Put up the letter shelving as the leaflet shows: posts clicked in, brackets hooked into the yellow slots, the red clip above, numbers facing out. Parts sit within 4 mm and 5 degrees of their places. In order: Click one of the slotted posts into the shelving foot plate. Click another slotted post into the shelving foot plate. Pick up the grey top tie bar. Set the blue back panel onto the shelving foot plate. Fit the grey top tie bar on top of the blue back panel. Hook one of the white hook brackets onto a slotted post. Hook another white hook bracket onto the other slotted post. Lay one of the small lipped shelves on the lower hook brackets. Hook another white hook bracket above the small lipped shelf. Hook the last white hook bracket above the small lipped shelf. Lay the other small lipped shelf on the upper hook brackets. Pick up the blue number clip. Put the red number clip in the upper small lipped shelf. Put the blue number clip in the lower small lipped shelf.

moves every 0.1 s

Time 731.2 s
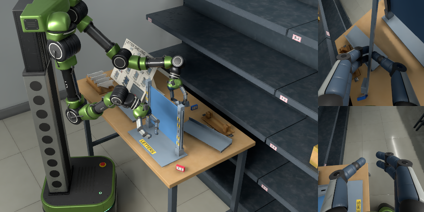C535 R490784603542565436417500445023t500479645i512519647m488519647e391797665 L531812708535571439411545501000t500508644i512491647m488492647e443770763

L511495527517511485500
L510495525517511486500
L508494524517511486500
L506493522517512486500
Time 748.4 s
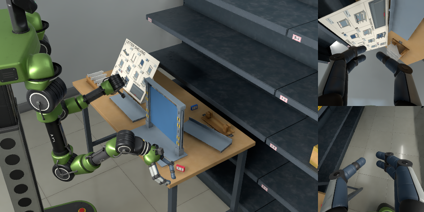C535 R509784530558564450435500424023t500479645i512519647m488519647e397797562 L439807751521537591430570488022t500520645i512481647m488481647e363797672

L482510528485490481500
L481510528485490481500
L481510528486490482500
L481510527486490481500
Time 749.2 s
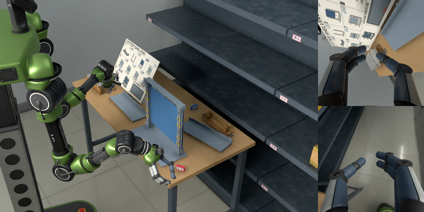C535 R509784530558564450435500424023t500479645i512519647m488519647e397797562 L429814768521555581467582453022t500520645i512481647m488481647e362797677

L480509527487490480500
L480509527487490480500
L480510526487490480500
L480510526487490480500
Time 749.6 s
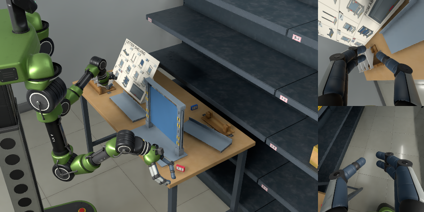C535 R509784530558564450435500424023t500479645i512519647m488519647e397797562 L422818778526563573493577437022t500520645i512481647m488481647e362797681

L480510526487490480500
L480511526486491481500
L480511526486491481500
L481511526487491481500
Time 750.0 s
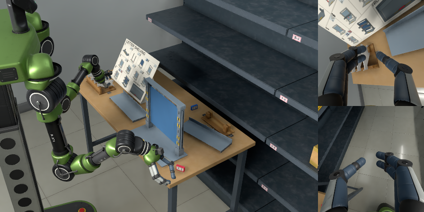C535 R509784530558564450435500424023t500479645i512519647m488519647e397797562 L417821785532567567513567427022t500520645i512481647m488481647e361796686

L481512525487490480500
L481512525487490480500
L480513524486490480500
L481512523487490482500
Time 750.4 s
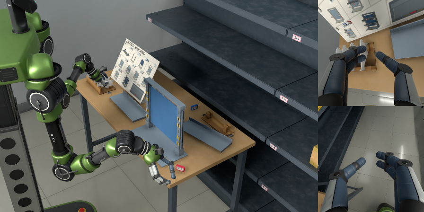C535 R509784530558564450435500424023t500479645i512519647m488519647e397797562 L411826794541569560537548420022t500520645i512481647m488481647e360794693

L486508516491493487500
L492504509495496493500
hold
hold
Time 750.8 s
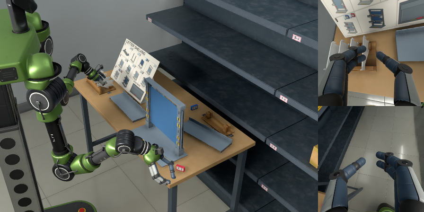C535 R509783530558564450435499424023t500479645i512519647m488519647e397797562 L408828798545569557546536419022t500520645i512481647m488481647e359793697

hold
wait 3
L500499498
hold
hold
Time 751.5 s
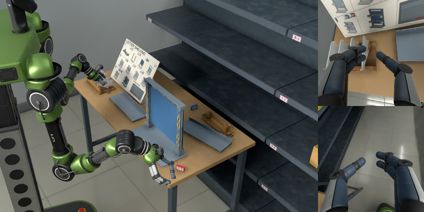C535 R509784530558564450435499424023t500479645i512519647m488519647e397797562 L408828798545569557547536419022t500520645i512481647m488481647e359793697

hold
hold
L494503506496497494500
L488507513492493488500
L483510520489490483500
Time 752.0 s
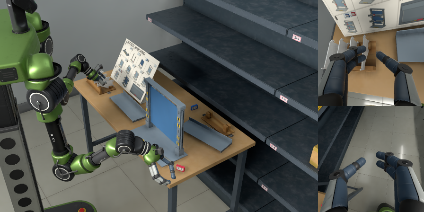C535 R509784530558564450435500424023t500479645i512519647m488519647e397797562 L407829800547569556550531419022t500520645i512481647m488481647e358793698

L482511521488490483500
L487512520490491486500
L493512516492494489500
L498509511496496493500
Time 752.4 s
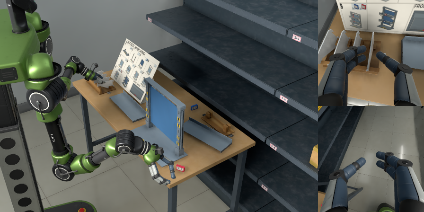C535 R509783530558564450435500424023t500479645i512519647m488519647e397797562 L403833806553567552562512422022t500520645i512481647m488481647e356790705

hold
hold
hold
hold
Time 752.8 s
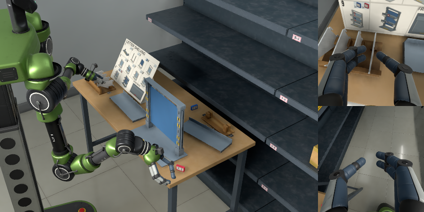C535 R509784530558564450435499424023t500479645i512519647m488519647e397797562 L403835808554566552563509423022t500520645i512481647m488481647e356790706

L507504503
L513509506
L517513509
L517515509
